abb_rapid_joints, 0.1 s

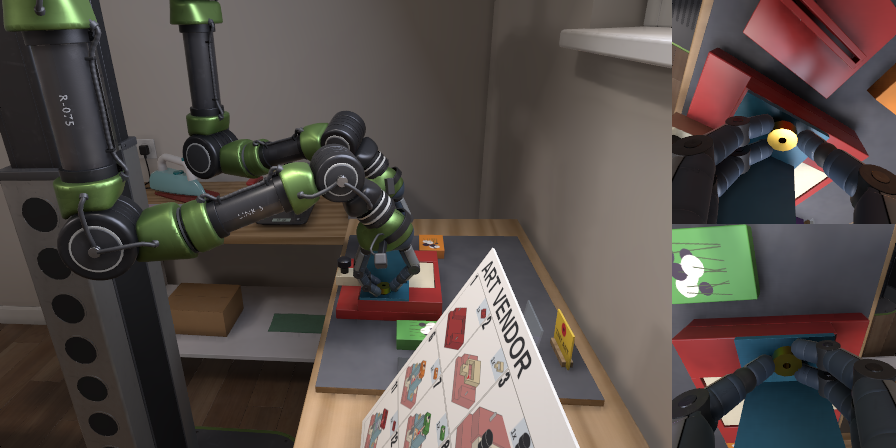R joints -17 -9 115 0 -65 -161, 457 -78 79, -1 22 -98, -100 -4 0, 14, tips 0 -16 143, 12 14 145, -12 15 145. L joints -21 -10 117 -22 -71 -127, 458 96 80, 10 -21 -97, 89 45 -1, 18, tips 0 19 145, 12 -17 146, -12 -16 146. Torso joints 730. Base. Camera 479 -817 506, -13 91 -39, 99 12 -5
T_ROB_R: MoveAbsJ [-16.7,-8.7,115.3,0.0,-64.9,-160.8], vmax, fine, tool0;
T_ROB_R: g_MoveTo 13.5;
T_ROB_R: Set_thumb [0.0,-15.7,143.0];
T_ROB_R: Set_index [11.5,14.4,145.1];
T_ROB_R: Set_middle [-11.5,15.3,145.4];
T_ROB_L: MoveAbsJ [-20.7,-10.0,116.6,-21.9,-71.0,-127.2], vmax, fine, tool0;
T_ROB_L: g_MoveTo 18.2;
T_ROB_L: Set_thumb [0.0,18.9,145.0];
T_ROB_L: Set_index [11.5,-16.7,146.4];
T_ROB_L: Set_middle [-11.5,-16.2,146.3];
Set_torso [730.2];
Set_base [0.0,0.0,0.0];

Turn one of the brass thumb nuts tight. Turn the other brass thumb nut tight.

T_ROB_R: MoveAbsJ [-23.9,-9.4,116.1,-23.0,-71.6,-126.5], vmax, fine, tool0;
T_ROB_R: g_MoveTo 0.0;
T_ROB_R: Set_thumb [0.0,-1.9,137.6];
T_ROB_R: Set_index [11.5,2.5,141.2];
T_ROB_R: Set_middle [-11.5,1.9,140.4];
T_ROB_L: MoveAbsJ [-13.6,-9.2,115.9,1.0,-64.9,-161.4], vmax, fine, tool0;
T_ROB_L: g_MoveTo 0.9;
T_ROB_L: Set_thumb [0.0,10.9,141.5];
T_ROB_L: Set_index [11.5,-9.7,144.4];
T_ROB_L: Set_middle [-11.5,-10.2,144.0];
Set_base [0.1,0.1,0.0];
